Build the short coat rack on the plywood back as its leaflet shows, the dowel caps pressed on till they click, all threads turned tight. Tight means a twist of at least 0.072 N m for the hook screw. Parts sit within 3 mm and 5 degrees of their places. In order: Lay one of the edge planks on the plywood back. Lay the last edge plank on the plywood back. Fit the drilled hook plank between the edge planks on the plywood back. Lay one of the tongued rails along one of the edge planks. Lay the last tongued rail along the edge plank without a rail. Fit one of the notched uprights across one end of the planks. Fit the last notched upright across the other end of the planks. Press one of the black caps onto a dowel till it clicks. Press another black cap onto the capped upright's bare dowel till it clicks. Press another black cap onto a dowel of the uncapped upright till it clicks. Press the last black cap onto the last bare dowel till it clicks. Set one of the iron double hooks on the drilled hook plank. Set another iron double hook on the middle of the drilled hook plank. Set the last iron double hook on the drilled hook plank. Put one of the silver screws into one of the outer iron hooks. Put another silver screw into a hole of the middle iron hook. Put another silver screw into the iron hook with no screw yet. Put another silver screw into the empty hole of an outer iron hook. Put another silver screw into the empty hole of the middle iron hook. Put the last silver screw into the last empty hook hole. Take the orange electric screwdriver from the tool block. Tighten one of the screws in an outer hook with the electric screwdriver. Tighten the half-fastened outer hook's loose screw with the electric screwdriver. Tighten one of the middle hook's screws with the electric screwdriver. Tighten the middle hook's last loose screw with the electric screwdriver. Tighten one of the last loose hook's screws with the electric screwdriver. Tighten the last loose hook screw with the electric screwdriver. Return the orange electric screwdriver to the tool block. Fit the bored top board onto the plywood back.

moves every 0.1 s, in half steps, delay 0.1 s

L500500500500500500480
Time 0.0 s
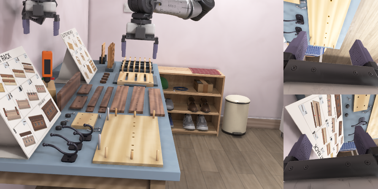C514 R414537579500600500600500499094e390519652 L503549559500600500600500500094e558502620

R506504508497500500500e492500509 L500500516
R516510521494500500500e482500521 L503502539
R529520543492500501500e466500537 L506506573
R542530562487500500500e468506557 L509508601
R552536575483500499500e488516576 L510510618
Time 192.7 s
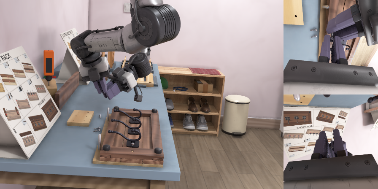C514 R475586567435553446564500423015e506519661 L473581563532591527595468495008e513517494

hold
R506494508
R519484518501500498500
R529482540510500488500 L500500500
R528486563523500472500e532462553
R528488578532500462500e521460559 L504496498499500502500
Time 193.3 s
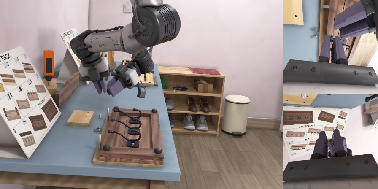C514 R478583571437558448564500423015e509515666 L473581562532591527595468495008e513517493

R526490584537500456500e504466558 L511490496495500506500
R527492586540500453500e490476552 L535500496490500512500
R527492586541500451500e481482544 L566522503482498521500e550470503
R530490585540500453500e478486539 L589538506477500528500e564462514
R528490581539500454500 L597542509474500531500e568458528
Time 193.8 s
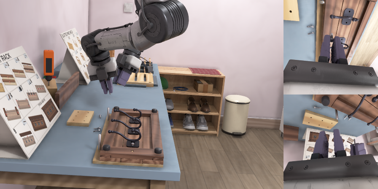C514 R486581594469592474564500423015e510507681 L481582562523595520597477498008e520513493

R522492571532500462500 L589544506476500529500e557464532
R514492551523500472500 L571546505481500523500e537478534
R508496531515500482500 L546548505488500514500
L520544501495500506500
R499500502 L504530498
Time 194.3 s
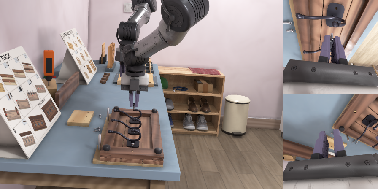C514 R491578611500600499565499424015e506505687 L502595564501600501600499500008e532505501

L500514497
hold
L500500500
hold
hold
hold
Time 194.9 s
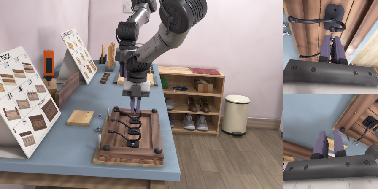C514 R491578611501600500565499424015e506505687 L502599564500600500600500500008e531506503

L500502500
L500506500
L500510500
L500512500
L500512500
L500510500
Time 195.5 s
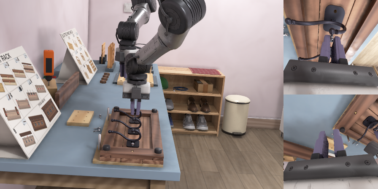C514 R491578611501600500565499424015e506505687 L502601564500600500600500500008e530507503

L500510500
L499512502500500503500
L499512502
L502510501500500500500
L500510500
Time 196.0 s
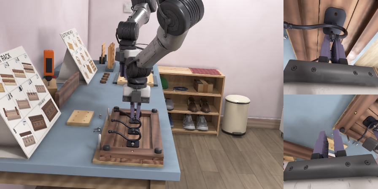C514 R491578611501600500565499424015e506505687 L502605564499600500600501500008e530508505

L500512500
L500512500
L500510500
L500510500e490506499
L500512500
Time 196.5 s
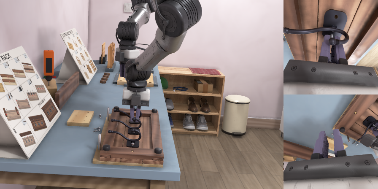C514 R491578611501600500565499424015e506505687 L502608564499600500600501500008e528509506

L498512499
L501508498
hold
L500500500
hold
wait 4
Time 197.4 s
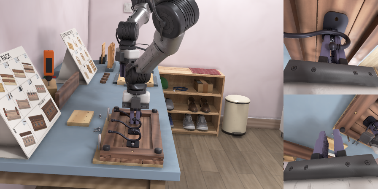C514 R491578611501600500565499424015e505505687 L502610564499600500600501500008e527510506

hold
L500500500500500500510
hold
hold
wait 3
L500490500
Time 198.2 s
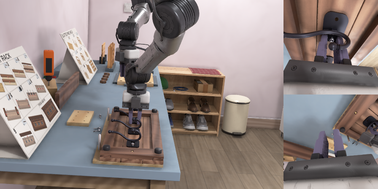C514 R491578611501600500565499424015e505505687 L502610564499600500600501500018e527510506

L500470500
L500444500
L501414498e535466474
L501394498e539458470
L500384500e540454474
